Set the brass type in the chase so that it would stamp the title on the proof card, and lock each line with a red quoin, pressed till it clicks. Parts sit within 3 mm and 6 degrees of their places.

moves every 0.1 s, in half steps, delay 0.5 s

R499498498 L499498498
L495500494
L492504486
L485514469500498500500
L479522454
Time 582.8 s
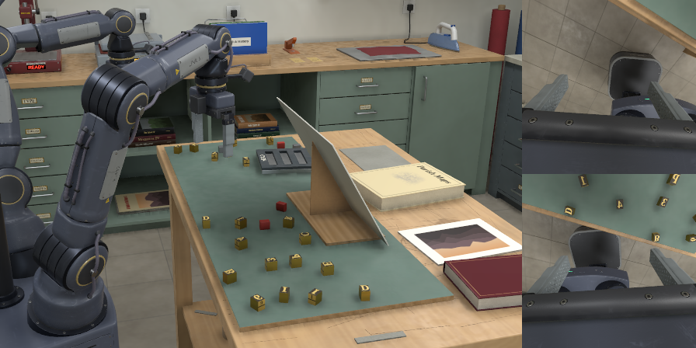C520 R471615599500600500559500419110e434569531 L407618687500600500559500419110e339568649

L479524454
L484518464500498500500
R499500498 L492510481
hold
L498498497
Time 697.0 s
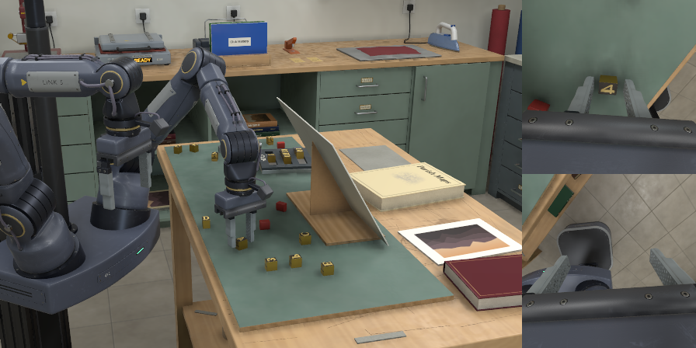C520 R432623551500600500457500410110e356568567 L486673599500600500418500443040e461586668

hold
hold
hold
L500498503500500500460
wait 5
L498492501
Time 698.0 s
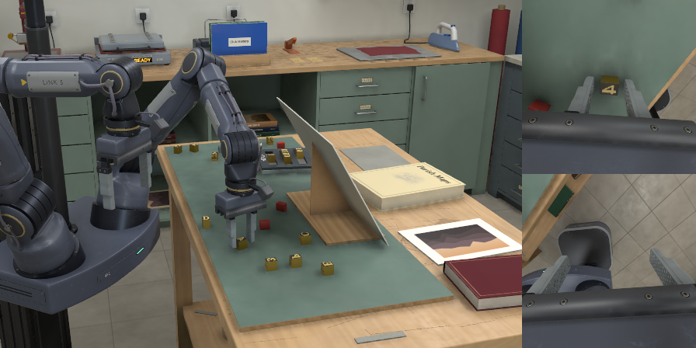C520 R432623551500600500457500410110e356568567 L486673599500600500418500443039e461586668

L498480501
L498460501
L500442503
L497440517500494500500
L495452538498482501500
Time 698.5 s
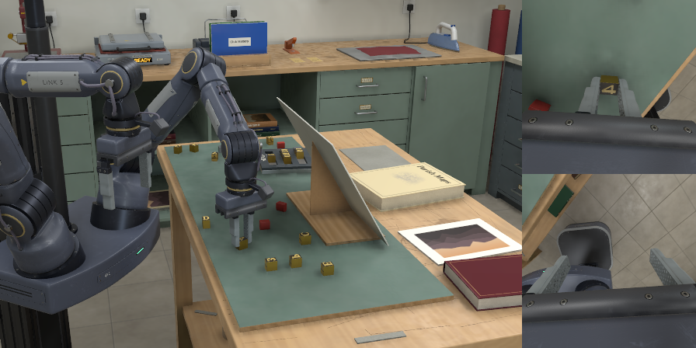C520 R432623551500600500457500410110e356568567 L486673599500600500418500443023e461586668

L493468569498466501500
L492480602500452503500
L491486625500442503500
L491490635498436501500
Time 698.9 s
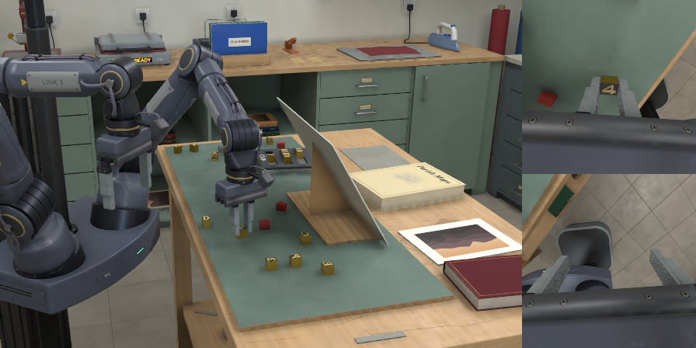C520 R432623551500600500457500410110e356568567 L486665600500600500418500443023e459584669

L492490639498432501500
L492490636500434503500
L495490637500434503500
L500492633500436500500
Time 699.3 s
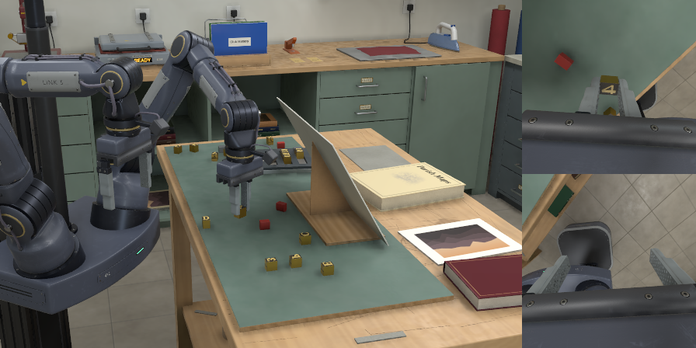C520 R432623551500600500457500410110e356568567 L485659615499600499436499423023e453577680

L505494637500434500500
L507494633500436500500
L513496631500436500500
L518496635499434498500
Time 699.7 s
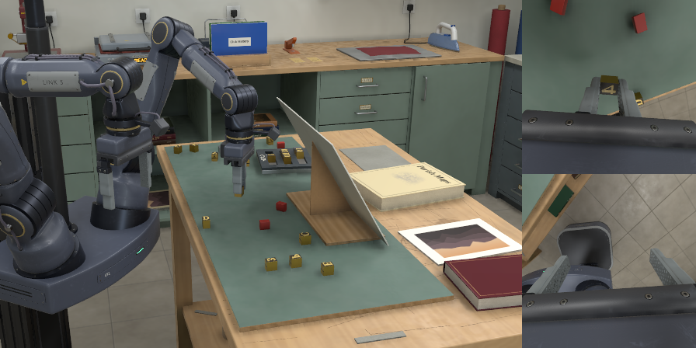C520 R432623551500600500457500410110e356568567 L484657643499600497478497402023e439571699

L527496633499434498500
L533498631499434498500
L544500629499434498500
L554502623500436497500
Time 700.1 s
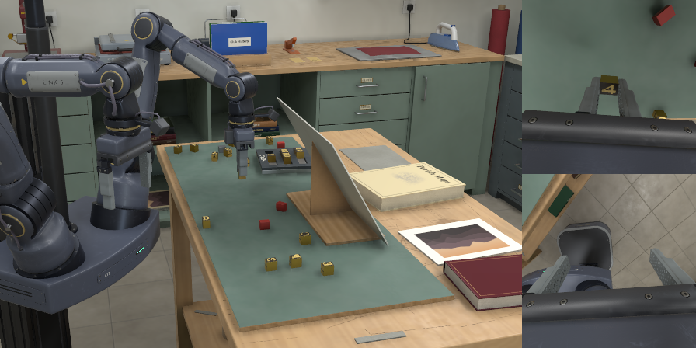C520 R432623551500600500457500410110e356568567 L486656671500600496525496403023e424569710

L567504617502436499500
L578508612500434497500
L590510598500436497500
L603510588500434497500
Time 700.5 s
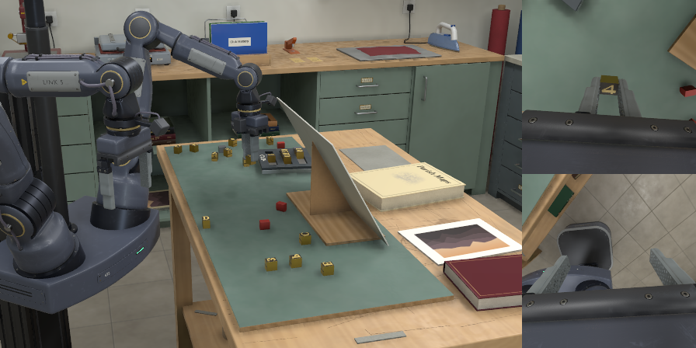C520 R432623551500600500457500410110e356568567 L492656698503600495567494426023e418568713

L602512567500440497500
L596512547502448496500e588546503
L571512527502462496500
L538512512500480497500
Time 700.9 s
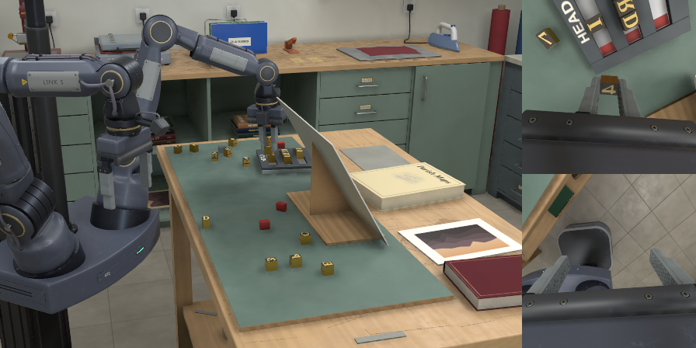C520 R432623551500600500457500410110e356568567 L507657722506600497593493464023e429570711

L516512501
L503510498
L499508498500500500500
hold
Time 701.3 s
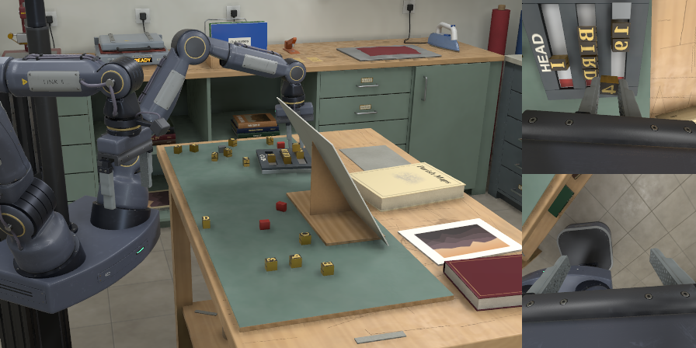C520 R433623551500600500457500410110e356568567 L527660734507600500600493504023e449579710

L499500498
hold
hold
hold
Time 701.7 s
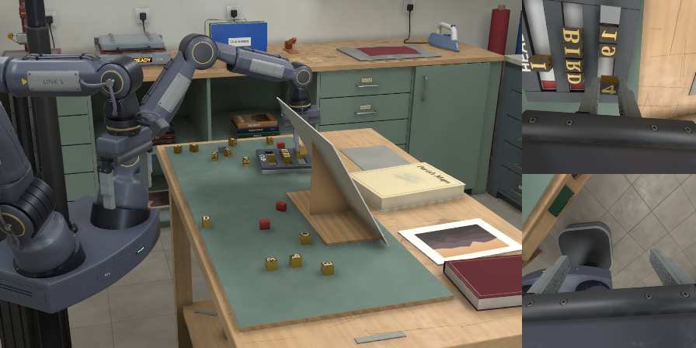C520 R432623551500600500457500410110e356568567 L531663735508600501599492509023e455582711

hold
L496496498
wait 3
L497508500
L496516498502500499500
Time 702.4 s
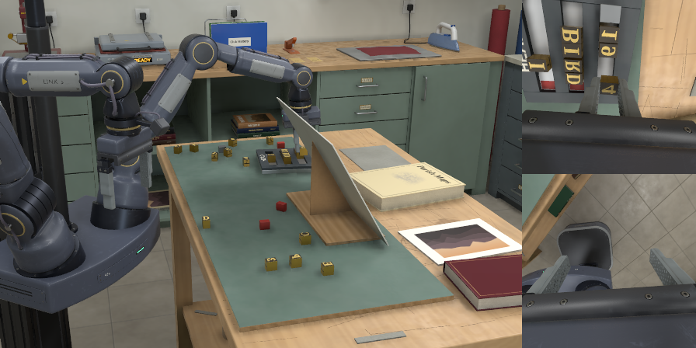C520 R432623551500600500457500410110e356568567 L531663735508600501599492509023e455582711

L494518499
L496514501
L496510501
L494508499
L494506499500500503500
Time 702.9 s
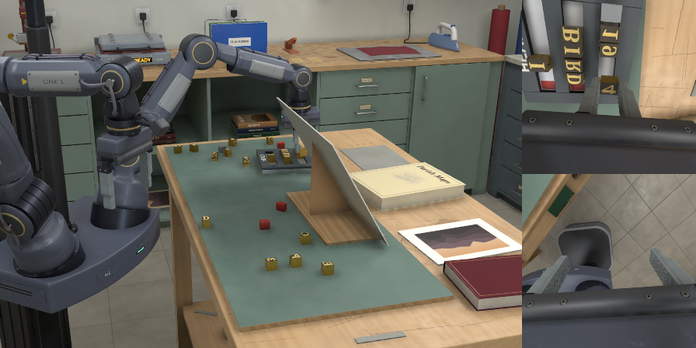C520 R432623551500600500457500410110e356568567 L531664735508600501599492509023e455582711

L497506500499500508500
L500506500498500511500
L500506500498500511500
L497502500500500507500
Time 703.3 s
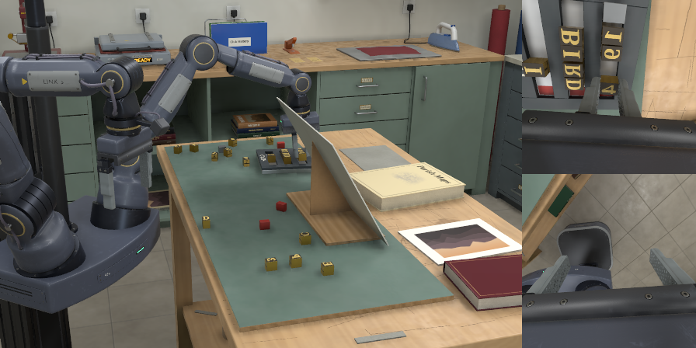C520 R432623551500600500457500410110e356568567 L530668735508600501599492509023e455583711

hold
L497498500500500500500
hold
L500498500500500500510
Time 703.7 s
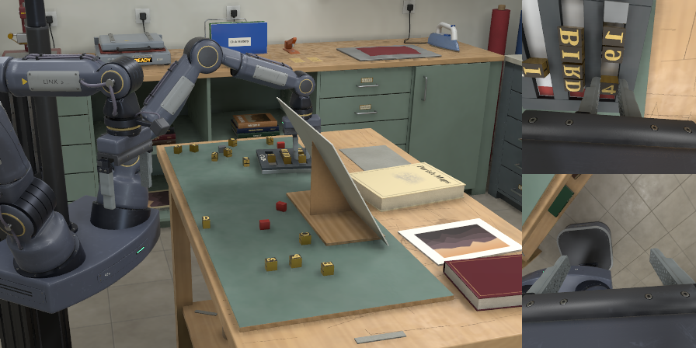C520 R432623551500600500457500410110e356568567 L530669735502600500600498509023e458585711

L499498498500500500508
hold
L497498500
L497496500
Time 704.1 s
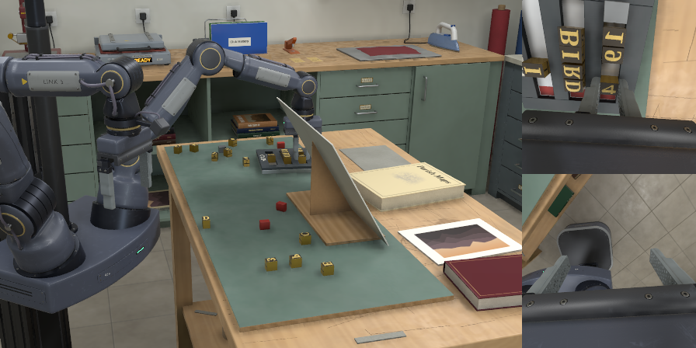C520 R432623551500600500457500410110e356568567 L530670735500600500600500510023e459586710

L498486501
L497474500
L497458500
L497442500
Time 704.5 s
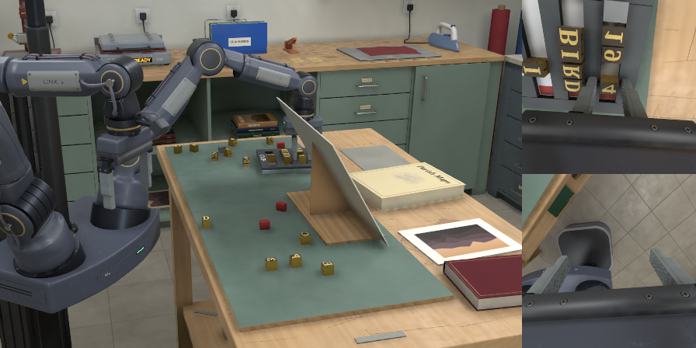C520 R432623551500600500457500410110e356568567 L530670735500600500600500510033e460586710

L498428501
L498422501
L499434498
L499454498
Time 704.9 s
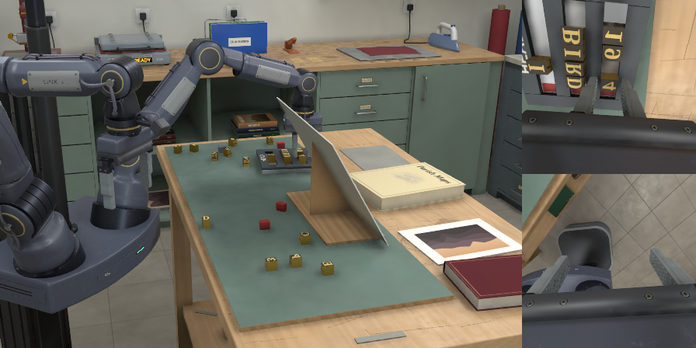C520 R432623551500600500457500410110e356568567 L530666735500600500600500510031e459586710

L497476500
hold
hold
hold
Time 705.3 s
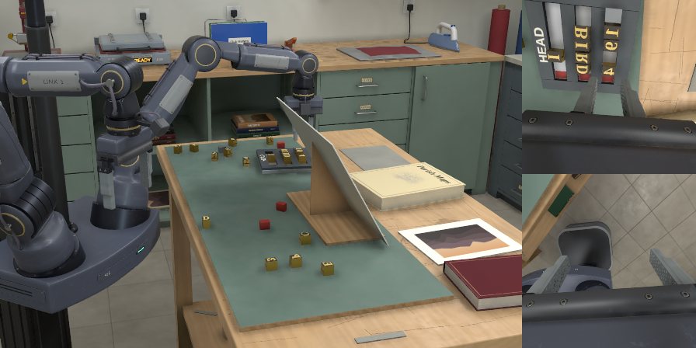C520 R432623551500600500457500410110e356568567 L530652735500600500600500510031e457583710

B500501504
B499505517
B497511534
B496516550
B495519562
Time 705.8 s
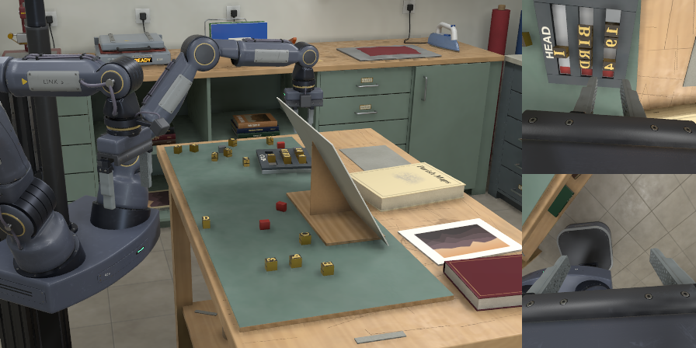C520 R432623551500600500457500410110e356568567 L530648735500600500600500510031e456583710

B494521569
B494521568
B495519562
B496515552
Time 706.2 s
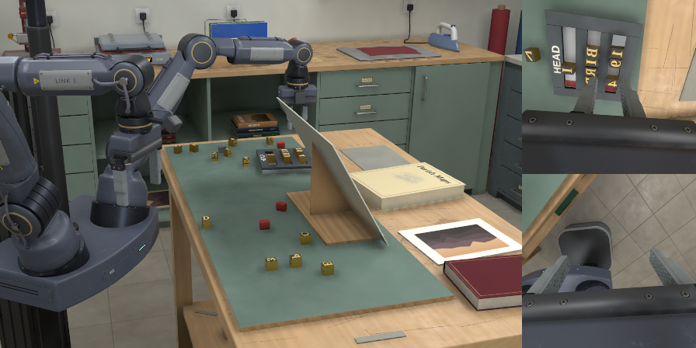C520 R439623557500600500463500407110e360568569 L525648747500600501599500516031e453583715

B497511536
B499505517
hold
hold
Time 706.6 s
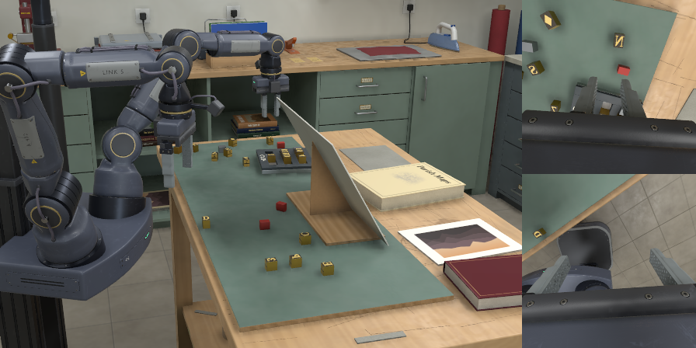C520 R456623581500600500481500402110e376568576 L504648784500600500594500534031e441583738

L499498498
hold
hold
hold
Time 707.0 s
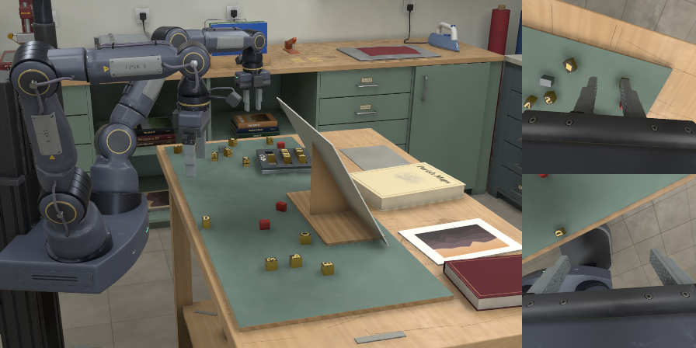C520 R462623592500600500490500401110e384568582 L492648798500600500591500542031e431583749

L488500494500506500509
L475502486500514500500
L446504470500532500500
L417510454500550500500
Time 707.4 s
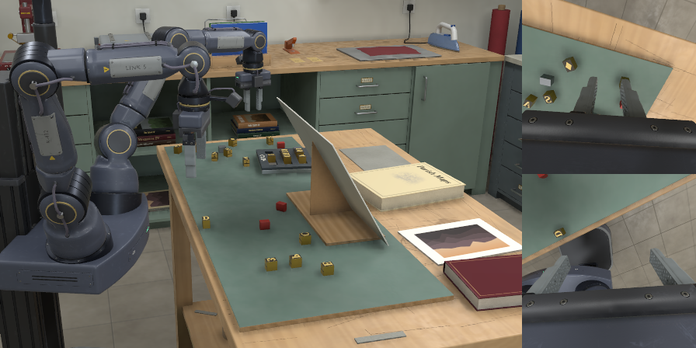C520 R462623592500600500490500401110e384568582 L493648798500600500591500542031e431583749

L395516443500562500500
L383524437500570500500
L380530433500574500500
L383534437498572501500
L394536441498566501500
